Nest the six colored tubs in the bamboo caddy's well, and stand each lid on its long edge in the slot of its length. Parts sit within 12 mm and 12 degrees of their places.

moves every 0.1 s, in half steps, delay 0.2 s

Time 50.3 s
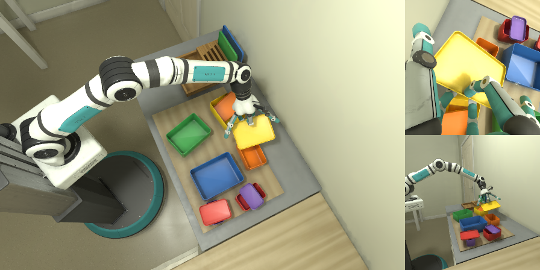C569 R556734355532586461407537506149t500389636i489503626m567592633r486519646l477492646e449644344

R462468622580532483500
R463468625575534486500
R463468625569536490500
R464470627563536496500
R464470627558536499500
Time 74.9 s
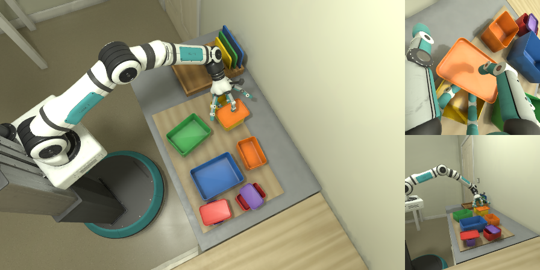C569 R537753382538574444408521466153t500389635i531490647m566591633r482525646l471490647e443653364

hold
Ri493502501r504495500l506502500
Ri488504496
Ri487504496
R499498497i486505494
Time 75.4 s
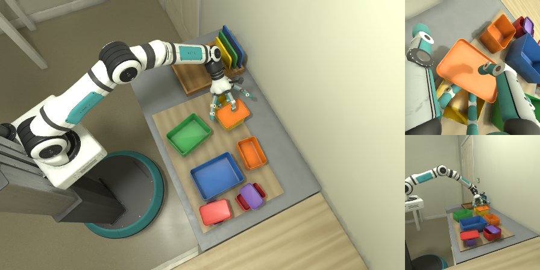C569 R537753382538573443408521466152t500389635i528491647m566591633r483523647l473491647e443654365

Ri488504495
Ri489504495
Ri489503495
Ri490503495
Ri490503495
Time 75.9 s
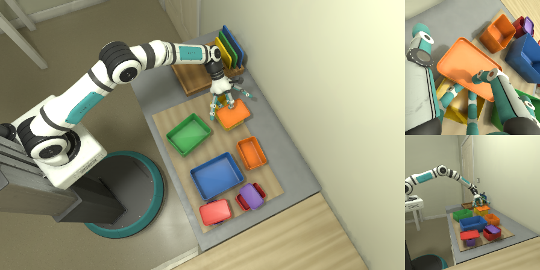C569 R537753381538573443408521466149t500389635i509497640m566591633r485520646l477492647e443654365

Ri490503494
Ri490503494
Ri490503493
Ri491503493
Ri491504492l501500500
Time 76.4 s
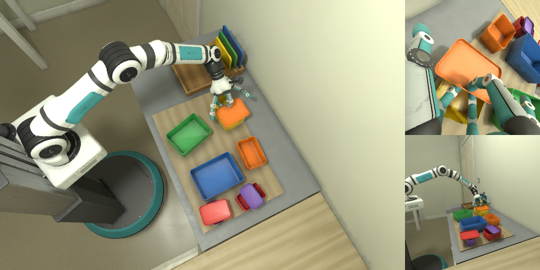C569 R537753381538573443408521466150t500389635i495501632m566591633r485520646l476492647e443654365

Ri491504491r502499500
Ri491504491r503499500l503500499
Rr505498500l505499499
Ri495501495r507496499l507499498
R499492497
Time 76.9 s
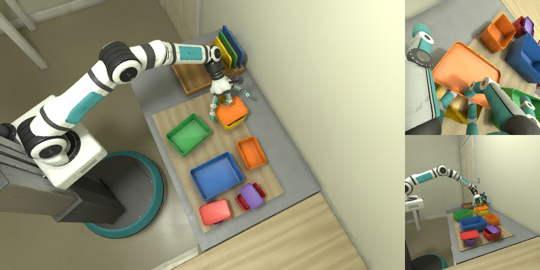C569 R537753381538573443408521466151t500389635i488505626m566591633r484521648l475493647e443654365

R499480497
R498454499
R496430505503502497500
R491418531522510486500
R485420561541522474500
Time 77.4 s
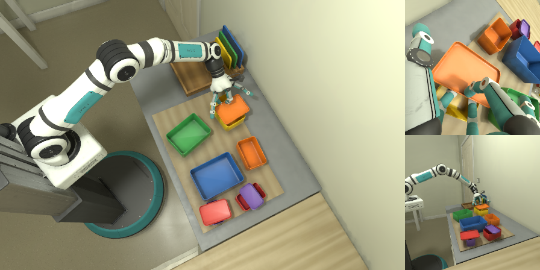C569 R537746382538573443408521466150t500389635i488504627m566591633r485520648l475493647e442652364

R482440576556532467500
R481466580566538463500
R481484578571540467500
R481490580574542471500
R481496580576544477500
